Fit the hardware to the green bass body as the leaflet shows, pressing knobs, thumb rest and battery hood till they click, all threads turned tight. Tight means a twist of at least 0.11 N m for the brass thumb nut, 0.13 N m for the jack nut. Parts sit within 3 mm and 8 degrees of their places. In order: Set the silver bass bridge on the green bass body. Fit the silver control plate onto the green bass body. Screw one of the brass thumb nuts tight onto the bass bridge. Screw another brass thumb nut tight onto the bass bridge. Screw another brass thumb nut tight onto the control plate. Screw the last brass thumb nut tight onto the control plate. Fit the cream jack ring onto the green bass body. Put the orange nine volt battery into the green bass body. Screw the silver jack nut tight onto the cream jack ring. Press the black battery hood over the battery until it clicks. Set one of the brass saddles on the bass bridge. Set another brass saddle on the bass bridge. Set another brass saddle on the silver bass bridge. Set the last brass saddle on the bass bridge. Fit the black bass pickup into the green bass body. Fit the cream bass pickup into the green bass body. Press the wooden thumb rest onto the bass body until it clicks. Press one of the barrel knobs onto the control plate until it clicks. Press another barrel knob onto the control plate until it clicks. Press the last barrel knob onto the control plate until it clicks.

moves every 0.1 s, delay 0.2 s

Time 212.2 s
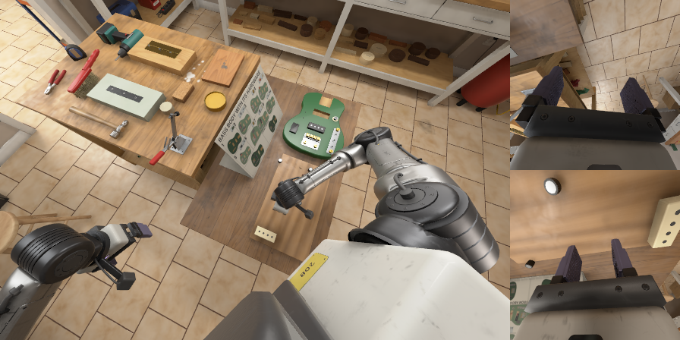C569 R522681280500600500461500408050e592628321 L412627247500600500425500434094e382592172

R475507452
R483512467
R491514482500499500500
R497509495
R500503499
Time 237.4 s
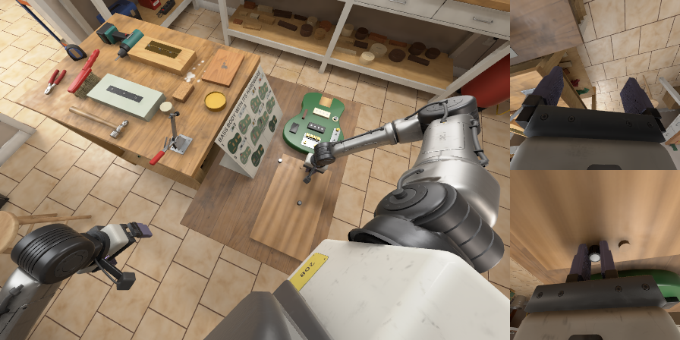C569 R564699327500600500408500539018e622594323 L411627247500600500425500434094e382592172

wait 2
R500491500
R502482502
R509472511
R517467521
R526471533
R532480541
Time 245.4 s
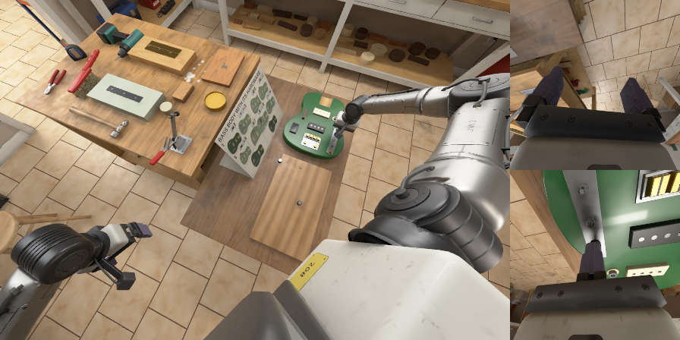C569 R600686373500600499409500540000e625579324 L412627247500600500425500434094e382592172

R500507500
R500509500
R500511499
R500514499
R500515499
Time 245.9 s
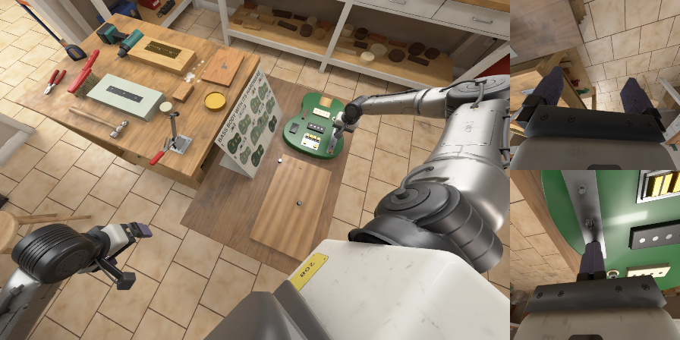C569 R600687373500600499409500540000e625580324 L412627247500600500425500434094e382592172

hold
R500512500
R500508500
R500503500
R500499500
R500497500
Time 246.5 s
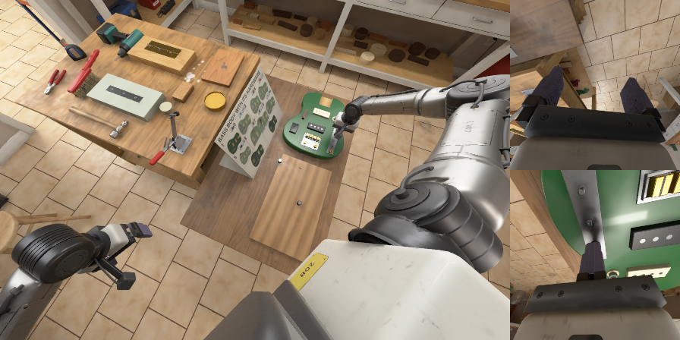C569 R600686373500600499409500540000e625580324 L412627247500600500425500434094e382592172

hold
hold
hold
hold
R498492498
R496485494
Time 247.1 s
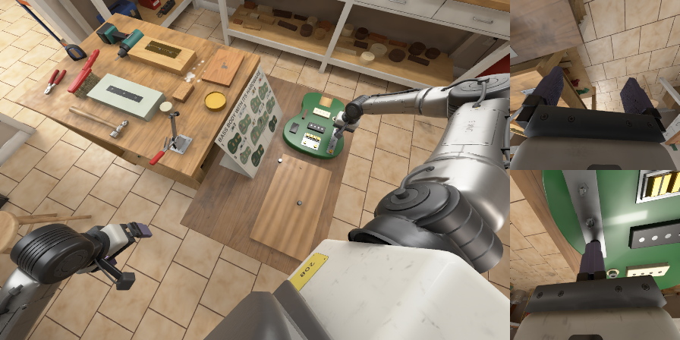C569 R600686373500600499409500540000e625579324 L411627247500600500425500434094e382592172

R488484480
R479488465500500500531
R472494455
R469499451
R469502449
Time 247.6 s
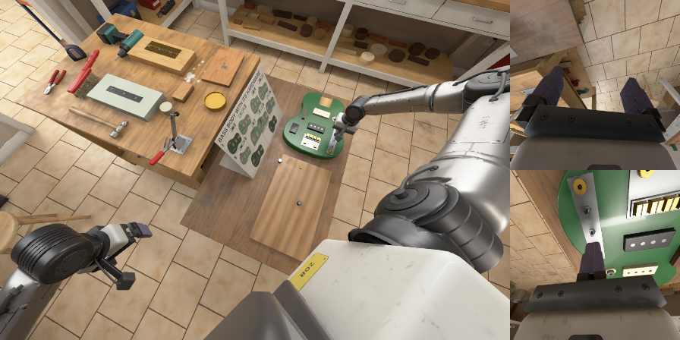C569 R595680364500600500408500540000e627571323 L412627247500600500425500434094e382592172

R469503449500499500500
R469503450
R469504449
R469504449
R469504450
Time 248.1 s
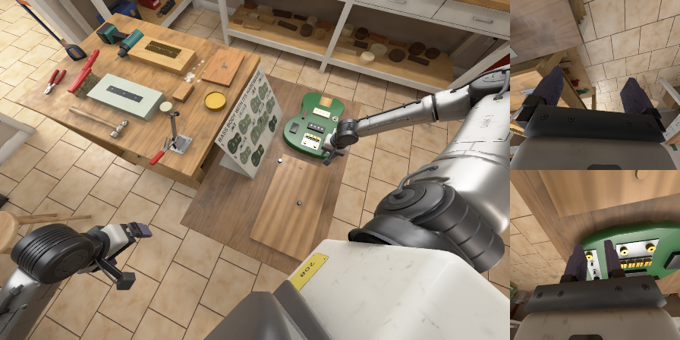C569 R579680337501600500408501539031e628571322 L412627247500600500425500434094e382592172

R468504450
R468504449
R469504450
R470505450e486547495
R472509454e483549493
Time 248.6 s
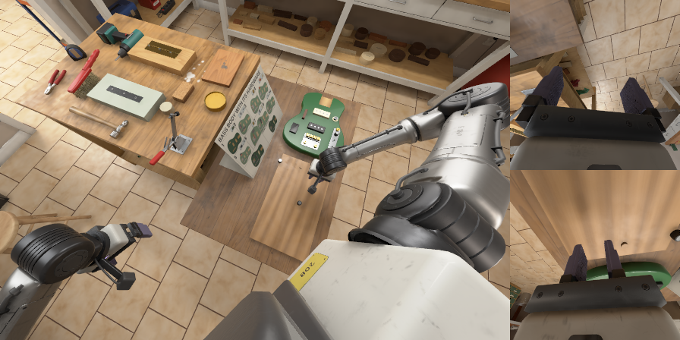C569 R562682310501600500408501539031e625587322 L412627247500600500425500434094e382592172

R474513460500499501500e482547490
R483516473
R493515487
R499510496
hold
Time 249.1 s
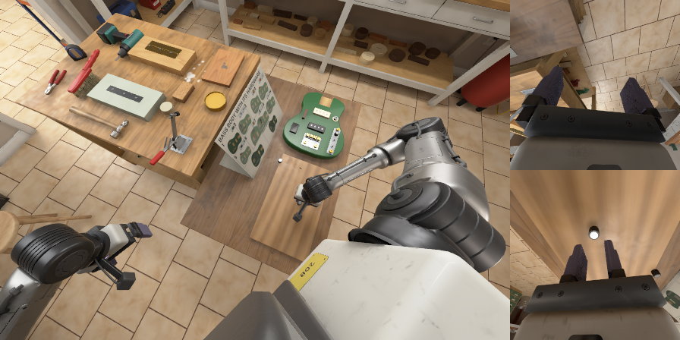C570 R548688288500600500408500539031e617611318 L411627247500600500425500434094e382592172

hold
hold
hold
R500504500
R500508500
R499514500
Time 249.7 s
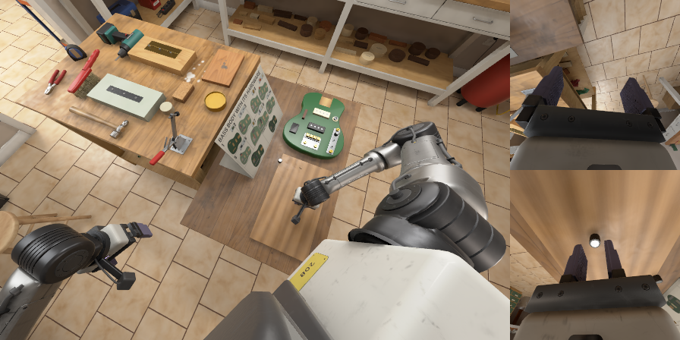C569 R547690286500600500408500539031e616613317 L412627247500600500425500434094e382592172

R500518500
R500516500
R500511500
R500505500
hold
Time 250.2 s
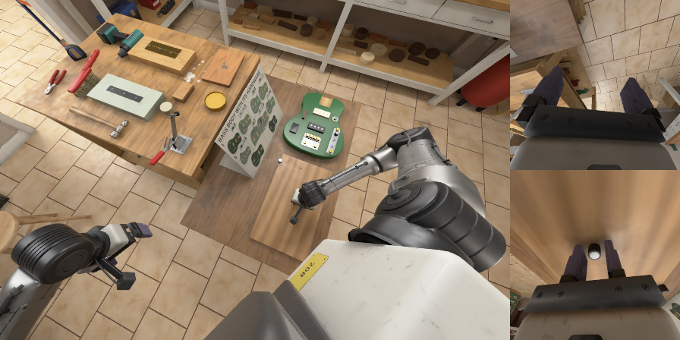C569 R547698286500600500408500539031e615616315 L411627247500600500425500434094e382592172

hold
R500500500500500500469
hold
hold
hold
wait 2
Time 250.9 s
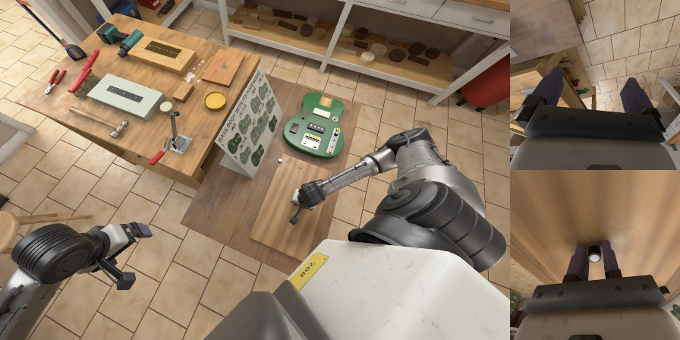C569 R547699286500600500408500539020e615617315 L411627247500600500425500434094e382592172

hold
hold
R501490501
R502479503
R509468514
R516464526
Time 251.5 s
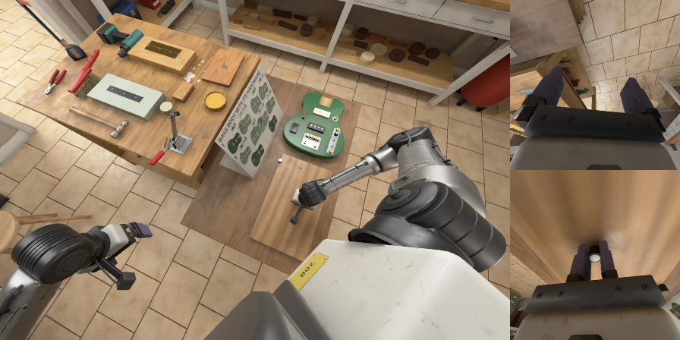C569 R547696287500600500408500539018e616616315 L411627247500600500425500434094e382592172

R525470539
R531482548
R534491553500501499500
R534496554
R534498554
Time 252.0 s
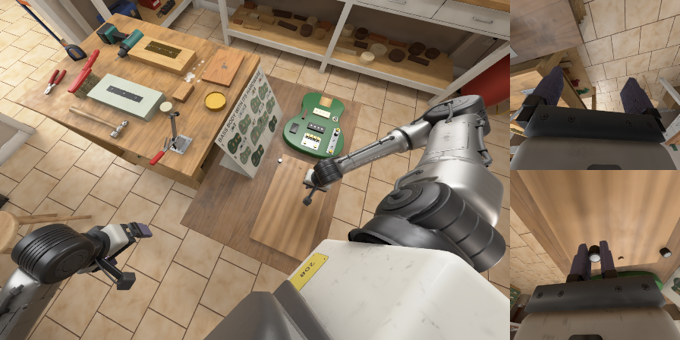C569 R559682305500600500408500539018e624592322 L412627247500600500425500434094e382592172

R534498555
R534497555
R534497554
R534498553
R534499553500501500500
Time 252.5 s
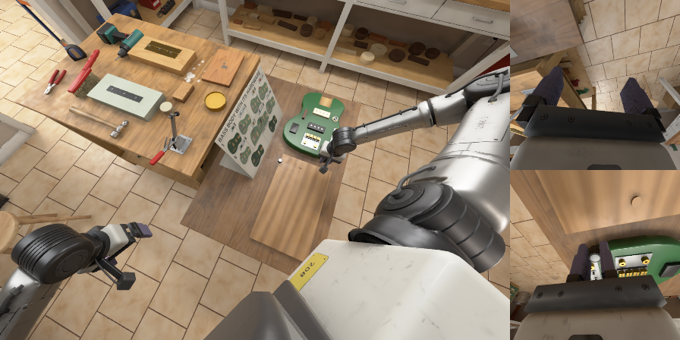C569 R578680335500600500408501540018e628572322 L412627247500600500425500434094e382592172

R533502551
R530506546
R519511531
R510514517
R504510506
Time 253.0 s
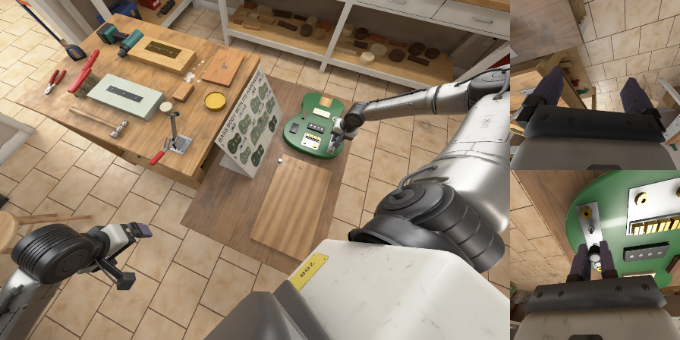C569 R595681362500600500409500541018e628571322 L412627247500600500425500434094e382592172

R501504501
hold
hold
hold
hold
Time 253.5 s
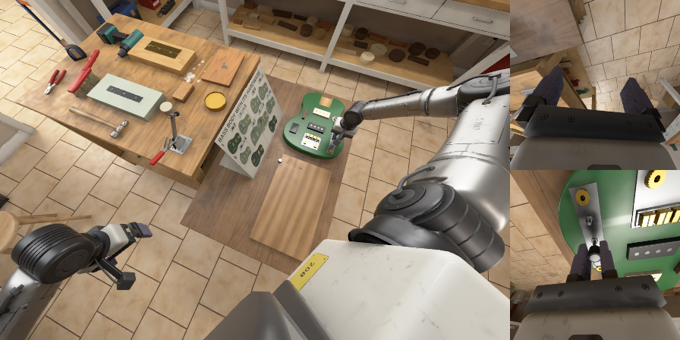C569 R596685364500600500409500540018e627575323 L412627247500600500425500434094e382592172

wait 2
R500503499
R500505498
R500505499
R500504500
R500504500
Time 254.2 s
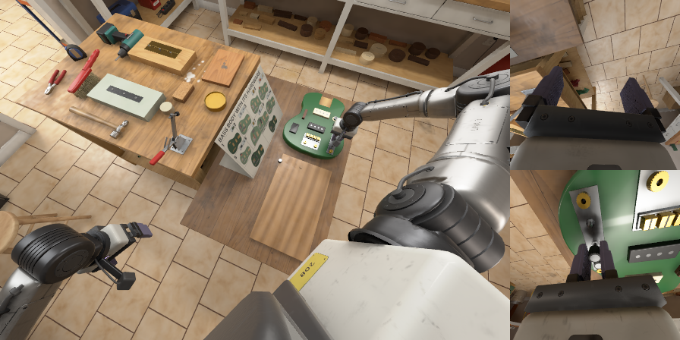C569 R596686364500600500408500540018e627576323 L411627247500600500425500434094e382592172

R500505500
R500505500
R499505499
R499505499
R499505499
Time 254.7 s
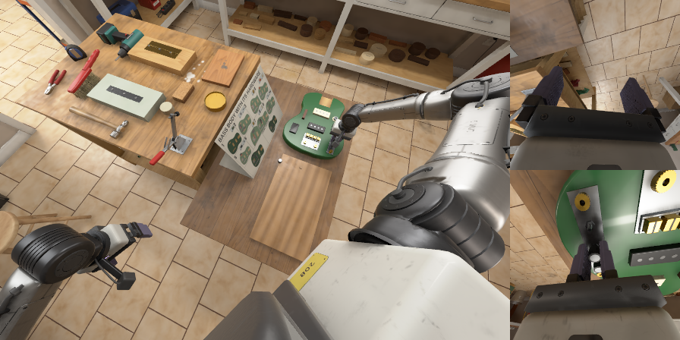C569 R596689364501600500408500540018e626578323 L412627247500600500425500434094e382592172

hold
hold
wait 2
R499500499500500501510
R499500499500500501508
R499500499500500500500
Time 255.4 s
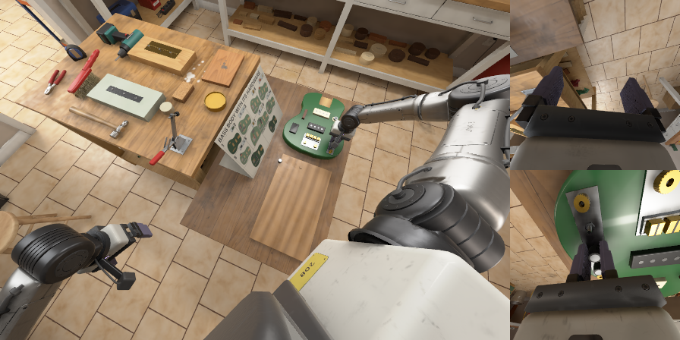C569 R596690364500600500409500540018e626579323 L412627247500600500425500434094e382592172

hold
R500499500
R501495501
R500492501
R500491501
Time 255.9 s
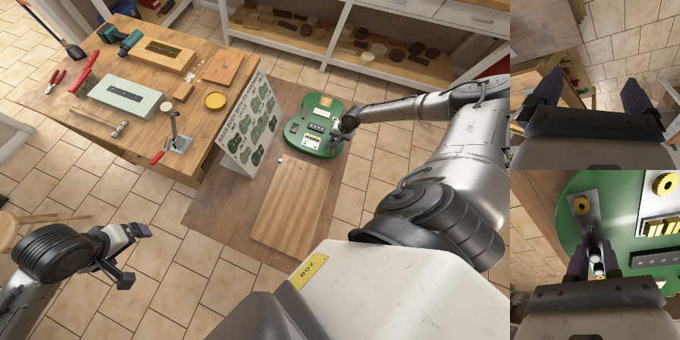C569 R596689364500600500409500540026e626579323 L411627247500600500425500434094e382592172

R500491500
R500494500
hold
R500500500
R500500500500500500474
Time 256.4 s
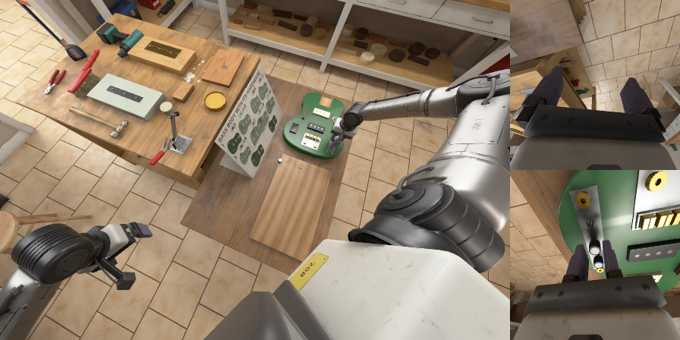C569 R596685364500600500409500540026e627576323 L411627247500600500425500434094e382592172

hold
hold
hold
hold
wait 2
R500502500
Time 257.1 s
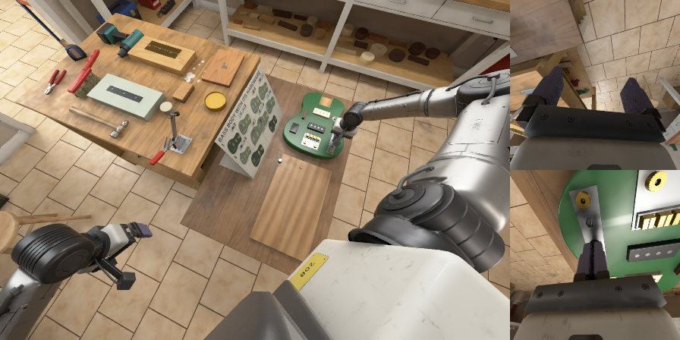C569 R596685364500600500409500540000e627576323 L411627247500600500425500434094e382592172

R500505500
R500506500
R500506500
R500508499
R500510499
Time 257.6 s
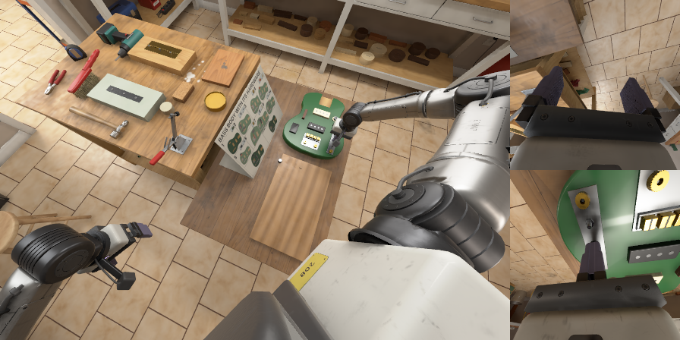C569 R596686364500600500409500540000e626577323 L412627247500600500425500434094e382592172

R500513499
R500514499
hold
hold
R500510499
R500506499
